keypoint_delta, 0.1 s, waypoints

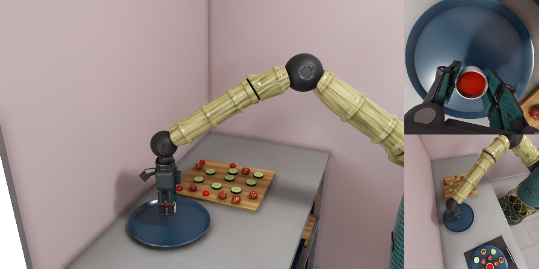R -124 788 1178, 1 100 0, 9 0 100, 49. Base. Camera 1659, 0 41 91, 100 1 0

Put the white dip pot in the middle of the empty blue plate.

R501516496500500505499501496 B500500500
